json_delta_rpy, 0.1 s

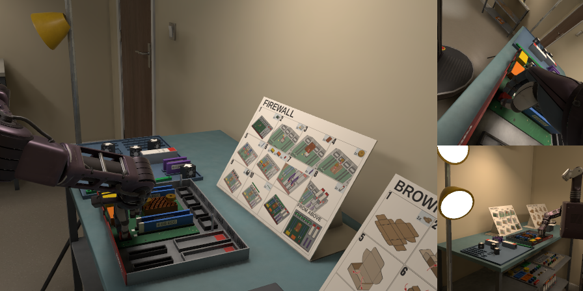R 234 -403 32, 0 0 -100, 47 88 0, 11, tips 13 26 105, 20 50 106, 6 50 106, -8 36 47, -19 35 43. Base. Camera -286 -1088 554, 73 59 -34, 64 -77 4

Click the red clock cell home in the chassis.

{"arm": {"position": {"x": 0.1, "y": 0.2, "z": 3.7}, "grip": 0.24, "thumb": {"thumb_x": 0.0, "thumb_y": -3.3, "thumb_z": -0.3}, "index": {"index_x": 0.3, "index_y": 4.0, "index_z": -0.4}, "middle": {"middle_x": 0.0, "middle_y": 3.9, "middle_z": -0.3}}}
